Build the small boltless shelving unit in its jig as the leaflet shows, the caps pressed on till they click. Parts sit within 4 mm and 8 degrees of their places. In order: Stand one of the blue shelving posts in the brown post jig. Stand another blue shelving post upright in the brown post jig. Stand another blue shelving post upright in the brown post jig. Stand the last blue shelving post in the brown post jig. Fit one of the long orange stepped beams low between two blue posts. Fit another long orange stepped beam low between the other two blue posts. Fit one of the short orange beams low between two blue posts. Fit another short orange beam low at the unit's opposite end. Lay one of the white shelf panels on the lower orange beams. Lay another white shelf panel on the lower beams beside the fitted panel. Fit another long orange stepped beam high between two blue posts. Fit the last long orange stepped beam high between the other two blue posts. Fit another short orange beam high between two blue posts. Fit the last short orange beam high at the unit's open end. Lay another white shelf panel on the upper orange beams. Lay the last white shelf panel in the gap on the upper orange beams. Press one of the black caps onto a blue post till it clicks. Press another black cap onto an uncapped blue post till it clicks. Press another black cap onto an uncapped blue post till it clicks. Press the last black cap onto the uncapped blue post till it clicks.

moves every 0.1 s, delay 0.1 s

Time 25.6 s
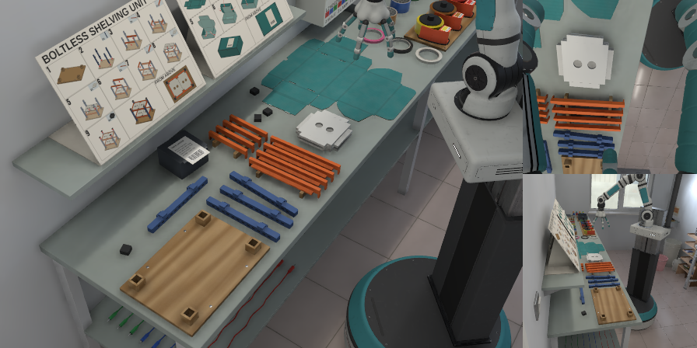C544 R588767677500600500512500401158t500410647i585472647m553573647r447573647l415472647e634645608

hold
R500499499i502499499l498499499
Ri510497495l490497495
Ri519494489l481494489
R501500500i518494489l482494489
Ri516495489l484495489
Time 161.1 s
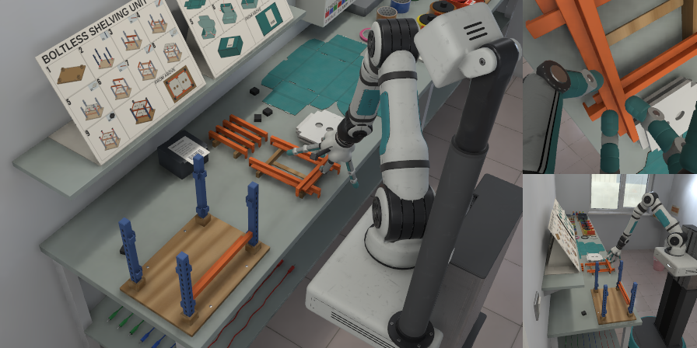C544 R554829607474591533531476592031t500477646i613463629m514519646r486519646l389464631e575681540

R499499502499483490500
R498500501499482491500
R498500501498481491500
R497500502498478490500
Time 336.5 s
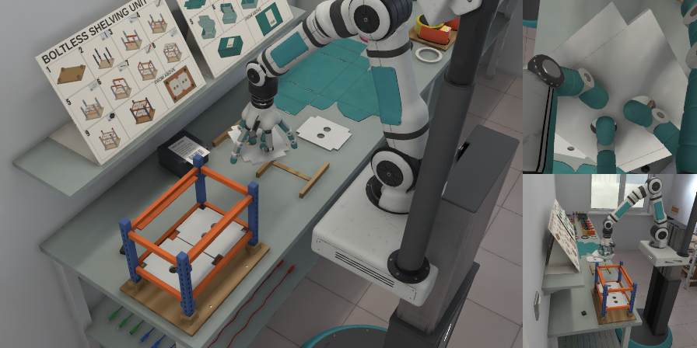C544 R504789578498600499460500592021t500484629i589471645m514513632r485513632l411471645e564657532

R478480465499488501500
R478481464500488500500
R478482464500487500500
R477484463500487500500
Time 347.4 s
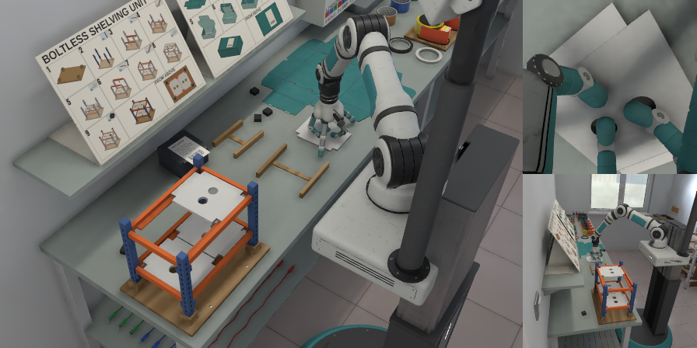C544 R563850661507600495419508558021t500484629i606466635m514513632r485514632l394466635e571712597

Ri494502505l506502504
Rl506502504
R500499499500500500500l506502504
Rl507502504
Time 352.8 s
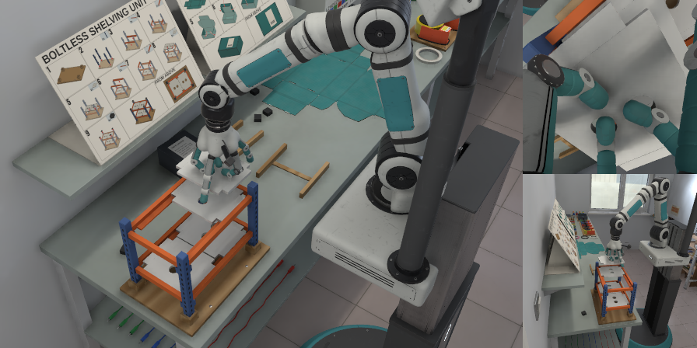C544 R476774534499600497419500559021t500484629i600467640m514513632r485513632l411471645e561656519

R475495462
R474496462500500499500
R475497462
R475499462501500499500
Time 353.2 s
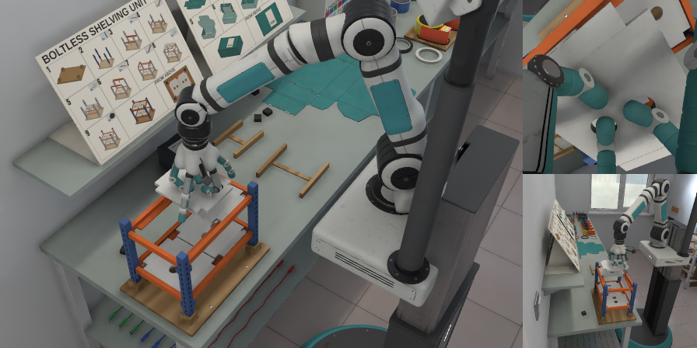C544 R466773519500600498419501559021t500484629i600467640m514513632r485513632l411471645e555658516

R476505465
R480516471
R487525480500500500500
R495529490
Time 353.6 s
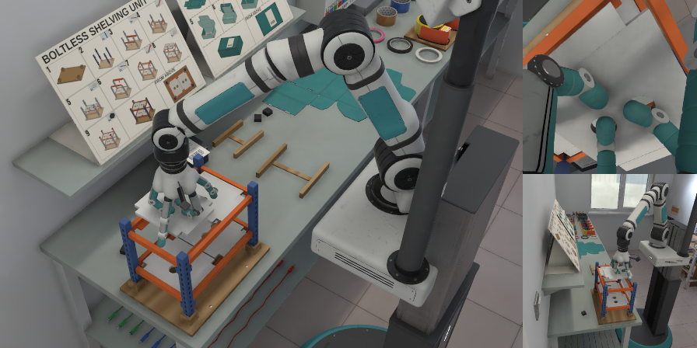C544 R456778505501600500419501559021t500484629i600467640m514513632r485513632l411471645e545662512

R500525498
R503514501
hold
hold
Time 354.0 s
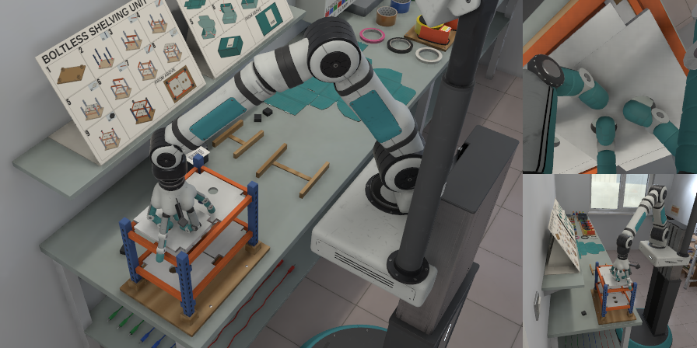C544 R455787504501600500419501559021t500484629i600467640m514513632r485513632l411471645e538666510

hold
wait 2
R502499501
R503499502
hold
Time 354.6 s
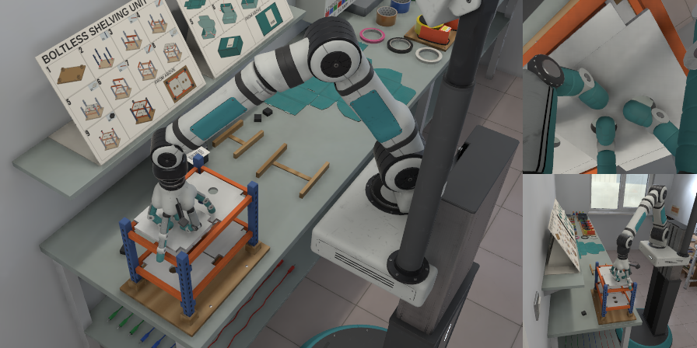C544 R456787504501600500419501559021t500484629i600467640m514513632r485513632l411471645e539666511

hold
hold
R501499500501500500500
R501501500505500498500
R502503500507500496500
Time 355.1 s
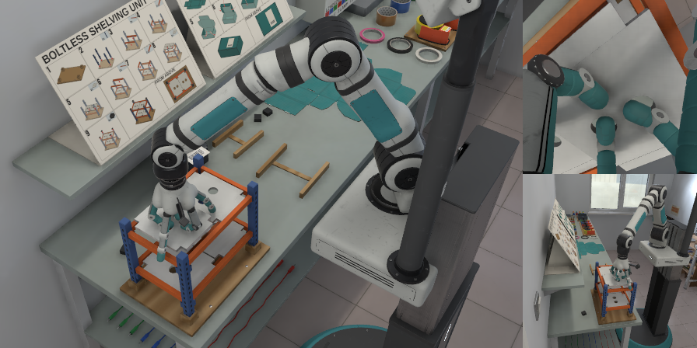C544 R456787504502600501419501559021t500484629i600467640m514513632r485513632l411471645e538666510

R501505500505500497500
R501504500
R502504500500500499500
R502504500498500498500
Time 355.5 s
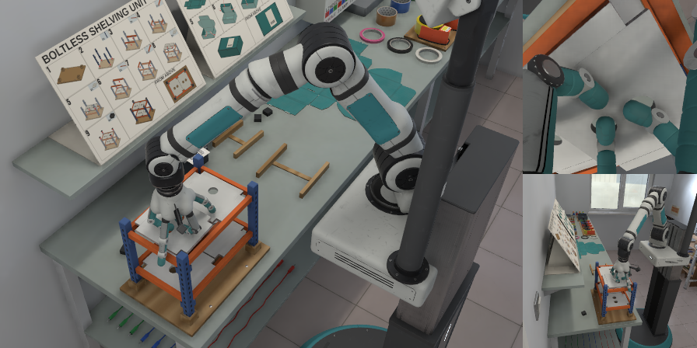C544 R456789504506600507420500559021t500484629i600467640m514513632r485513632l411471645e535668509

R501504500497500497500
R500503500497500496500
R501502500498500496500
R501501500498501497500
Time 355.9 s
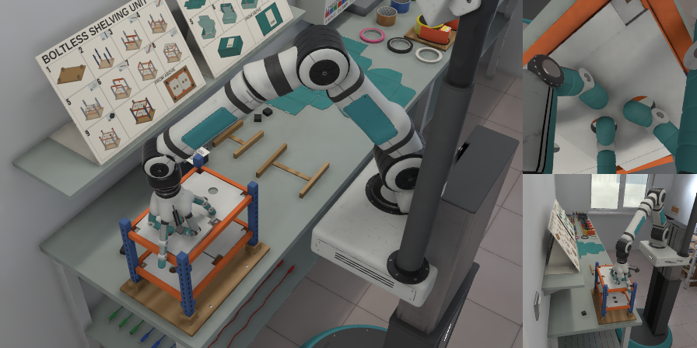C544 R456791504510599504420506559021t500484629i600467640m514513632r485513632l411471645e533670509

hold
hold
R502499501
hold
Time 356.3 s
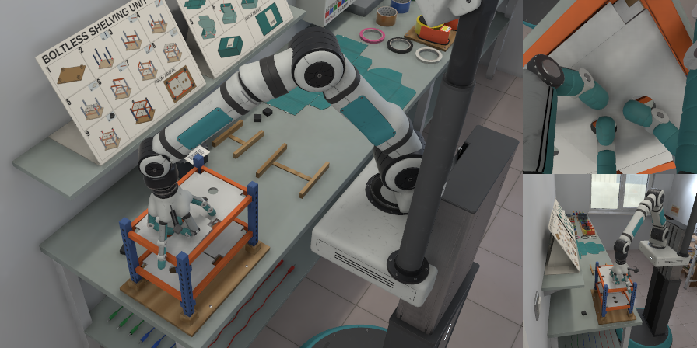C544 R456792504513599502420509560021t500484629i600467640m514513632r485513632l411471645e531671510

hold
Rm495498497r505498497
Rt500497501i501500499m497500498r504500498l496498498
R502499499t500491503i506498495m501506500r499506500l487496493
Rt500485504i507498495m505512501r495511501l479493486
Rt500486504i509497493m506513502r495512502l482494487
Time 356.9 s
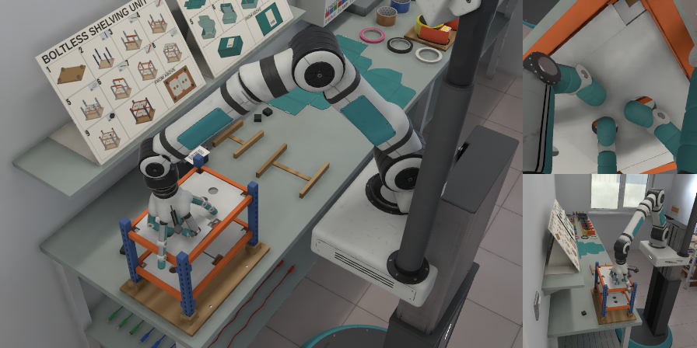C544 R456792504513599502420509560031t500476632i604466637m515518632r484518632l400468639e531671510

Rt500491502i509497492m504510502r496509502l488496490
Rm502505501l493498494
hold
Ri504499496m501502501
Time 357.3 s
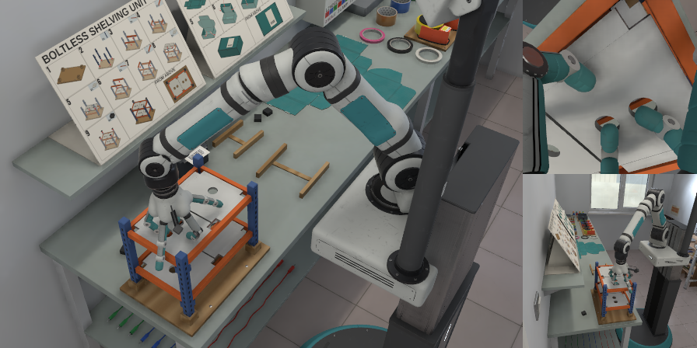C544 R456792504513599502420509560049t500467634i610464632m519526633r481527634l387464629e531671510

R502499500
R503499500
R504499499m501502501
R504499499
R503498499
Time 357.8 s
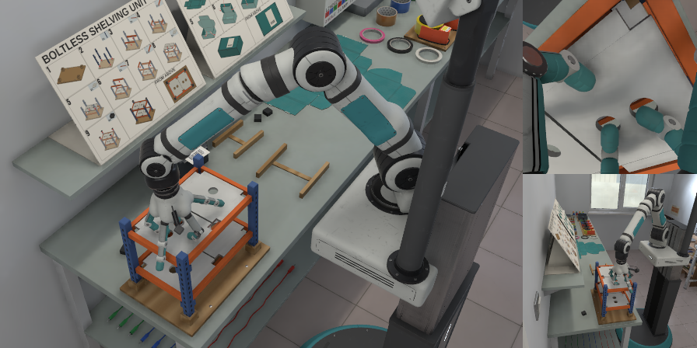C544 R457792503513599502420509560050t500467634i611464631m519527634r480527634l387463629e532671509

R502497499i503499497
R502494499
R502492500m500499500
R502489501i502499498
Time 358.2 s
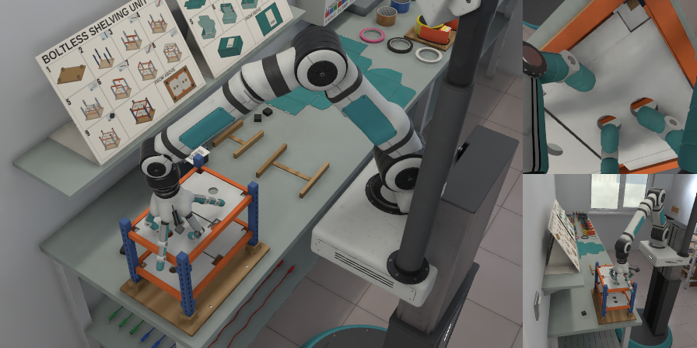C544 R457791503513599502420509560051t500467634i612464630m520528634r480527634l387463629e532670509

R502486501
R501484500
R501484500t500501499i500500499m499499499r500499499
R506487512501506501500t500504499m497497499r502497499
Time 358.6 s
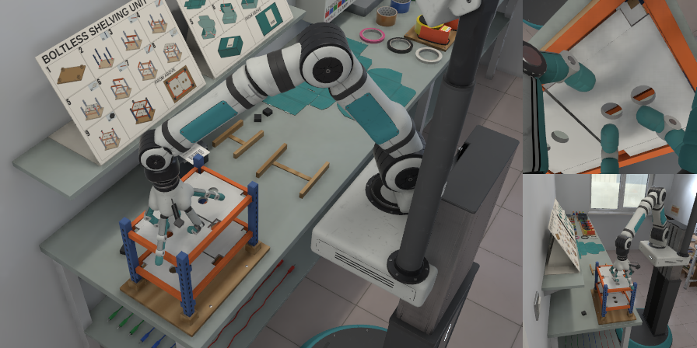C544 R457785503513599502420509560050t500467634i613463629m520527634r480527634l387463629e535668510

R513491528503514502500t500501500m499499500r501499500l501500501
R520494544504522503500t500502499i500500499m498498499r502498499l503501503
R524493555505527503500t500499499i503499497m500500499r500500499l500500501
R525493559506530504500t500503499m498497499r502498499
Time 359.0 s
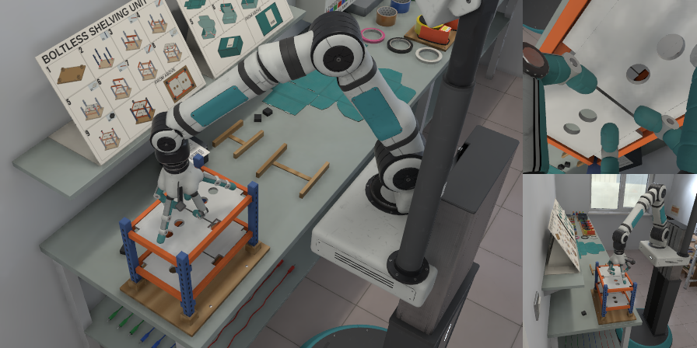C544 R464781520510599504441503581045t500469632i608465634m518525633r482525633l388464630e543663515

R525494560506530505500t500500501m498497499r502498499l501500500
R525496559505530506500t500498501m500499500r500499500l500499500
R526499560505531506500t500501500m500499500r501499500l499499499
R524505560505531507500t500500499m499499500
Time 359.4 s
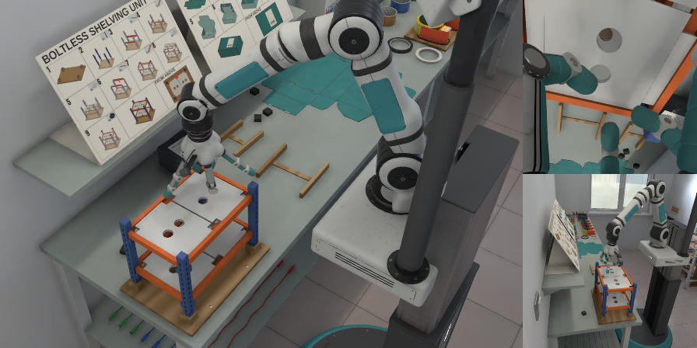C544 R472780543505600507477494597043t500469633i609465633m517523632r483523632l390464632e550660520

R522512559504530507500t500499500m500500501r500500501
R520518558503530507500t500501500m499500500l499500499
R519522557503530508500t500502500i502499498m500501500
R519525557503529508500r500499500
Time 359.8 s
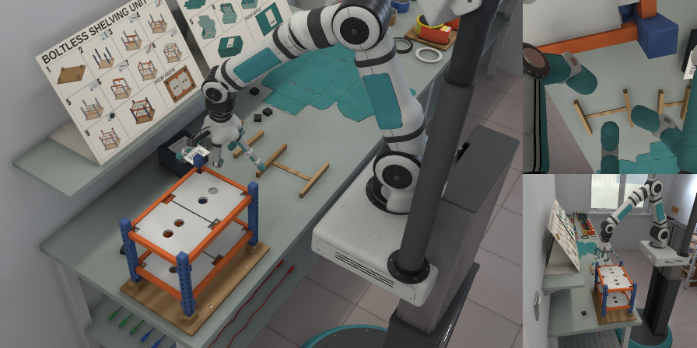C544 R481787571498599511529490595041t500471633i609465633m516523633r483523633l388463630e554660530

R519526557502529508500
R518526557501529508500i504499496
R518526556501529508500
R519527556501529508500
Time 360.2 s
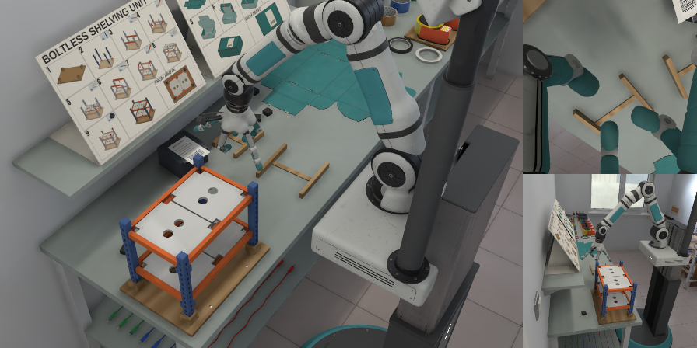C544 R488797592493599514563494577041t500472632i609464633m516523633r483523633l387463629e551663539

R519527556501528509500m500499500
R519528556501528509500
R518528556500528509500
R517529555499528509500
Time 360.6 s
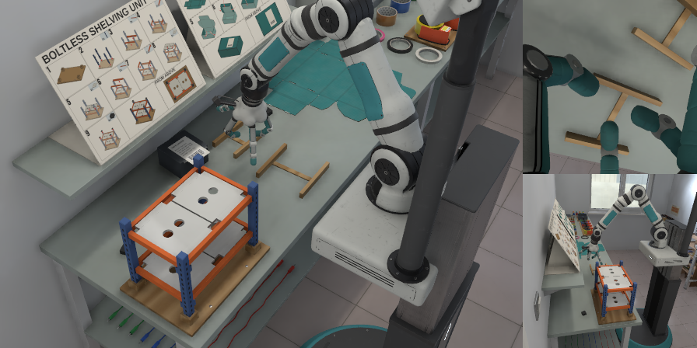C544 R496810620487597518592505539040t500472632i609465633m516522633r483522633l387463629e549673557

R517528556499528510500
R517528556499527510500
R517528556499527510500
R516529555498527510500
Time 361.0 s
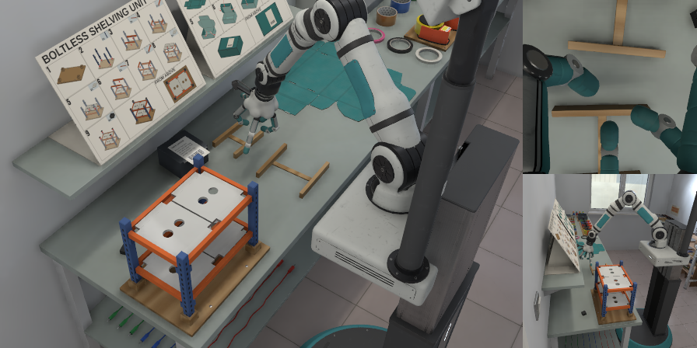C544 R503823644481596522598519499040t500472632i609465633m516522633r483522633l387463629e550685573

R516529555498527510500
R516529556497526510500
R515529555497526511500
R515528554497526511500
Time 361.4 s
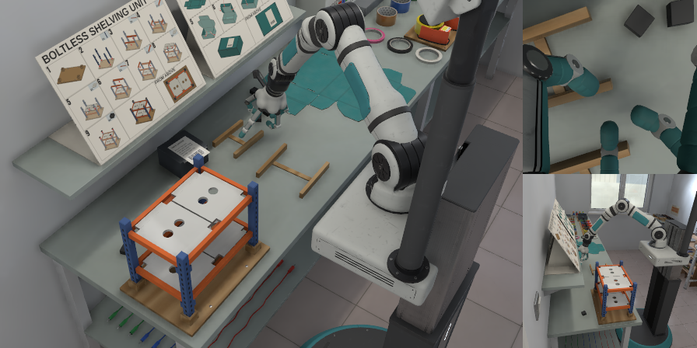C544 R509835668477594525586532460040t500472632i609465633m516522633r483522633l387463629e553703587

R514527552497525511500
R512523543498520509500
R508518532498515507500
R504509518499509504500
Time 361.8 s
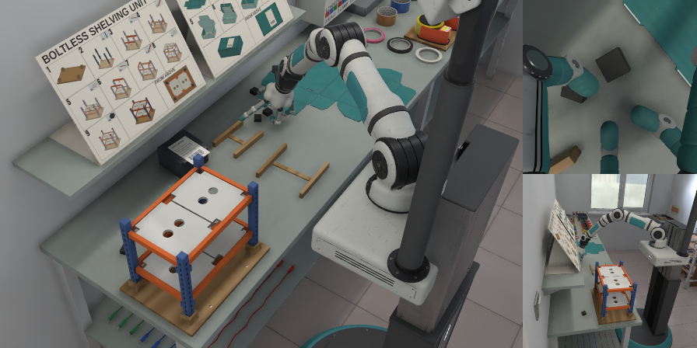C544 R515845687473592528565539435040t500472632i609465633m516522633r483522633l387463629e557721596

hold
R499499499
R499499498
hold
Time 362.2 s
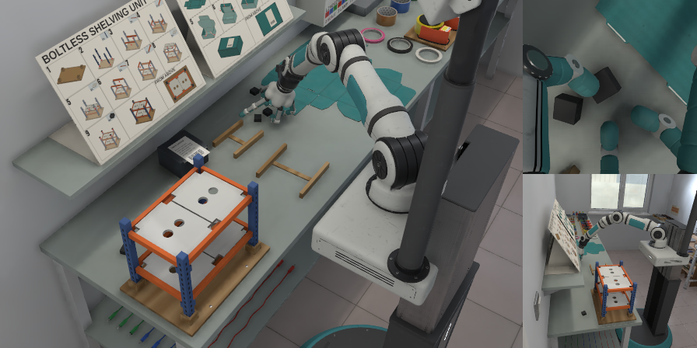C544 R515846689473592529563540433040t500472632i609465633m516522633r483522633l387463629e558723596

hold
hold
R499498497
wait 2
R500499499
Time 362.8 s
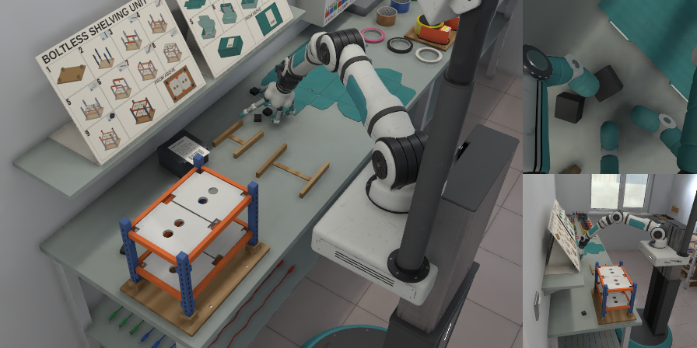C544 R515846688473592529563540433040t500472632i609465633m516522633r483522633l387463629e557723596

hold
R499500501499500500500
R495502505497499497500
R492505507494499495500
R493506507493499494500
